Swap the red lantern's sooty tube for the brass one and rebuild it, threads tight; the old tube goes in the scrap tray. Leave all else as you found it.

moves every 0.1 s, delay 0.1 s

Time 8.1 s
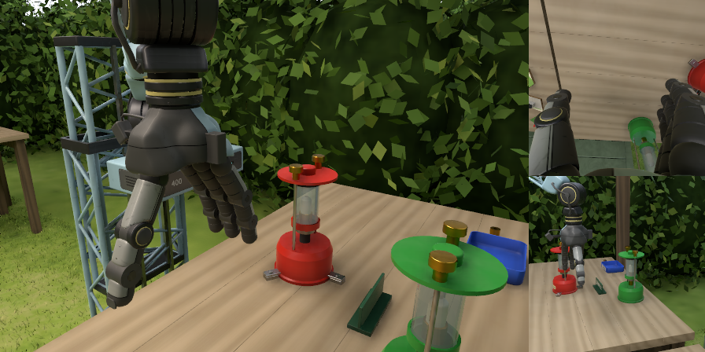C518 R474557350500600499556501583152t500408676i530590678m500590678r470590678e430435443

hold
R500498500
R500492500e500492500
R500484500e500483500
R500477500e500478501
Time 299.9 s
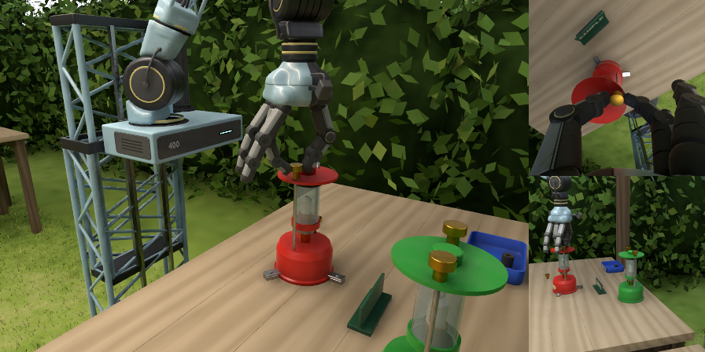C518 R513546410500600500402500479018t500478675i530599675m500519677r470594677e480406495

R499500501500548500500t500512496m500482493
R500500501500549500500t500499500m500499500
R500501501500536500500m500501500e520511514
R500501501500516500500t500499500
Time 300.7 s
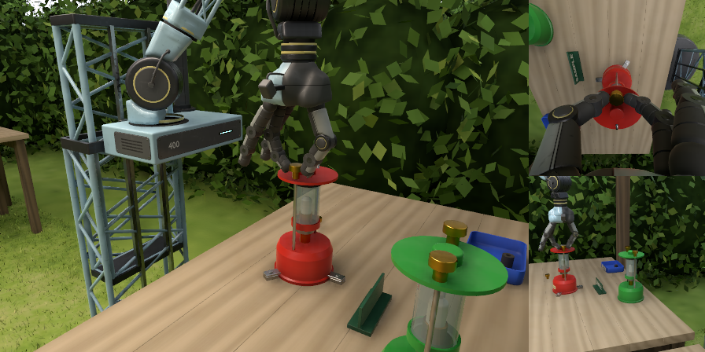C518 R513546411501600500422501562023t500475676i530599675m500522678r470594677e491411503

Rt500495500i500519487m500505500r500523486
R499499500500498500500t500498500i500516489m500502500
R500497500500482500500i500512491r500513490
R500494499500461500500i500507494r500509493
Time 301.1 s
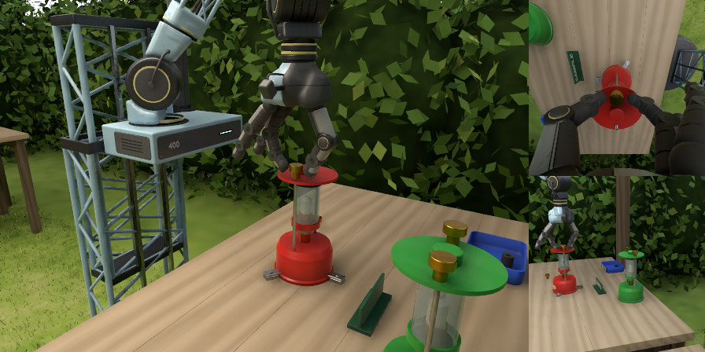C518 R513546411501600500421500561036t500469676i530617664m500528678r470615665e491411503

R499494499500452500500i500504496
R499497500501452500500
R501499500500453500500i500502499r500501499
R501500499500453499500
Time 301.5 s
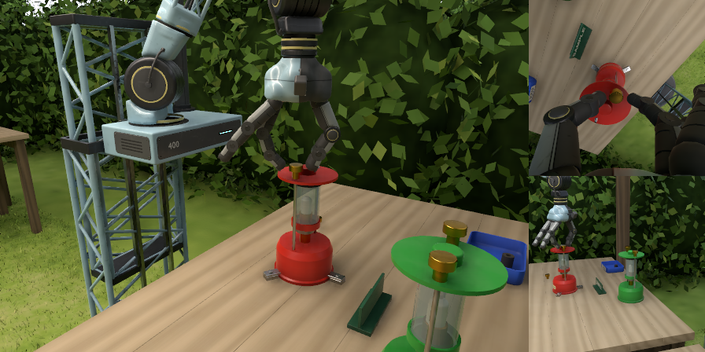C518 R513545411500600501400500500036t500469676i530623658m500528678r470624657e482406497

R500500500501453499500
R500500500500454500500
R500499500500455500500r500502498
R500499500500455499500
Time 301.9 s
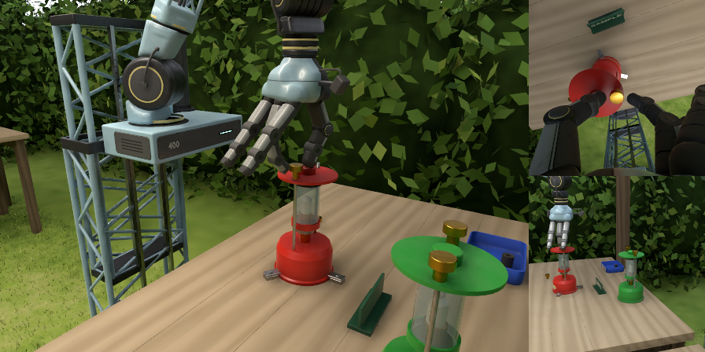C518 R513545411500600501419500441036t500469676i530625657m500528678r470623658e474403492

R500500499500455499500
R500500500500456500500
R500500501500456500500
R500499500501456500500
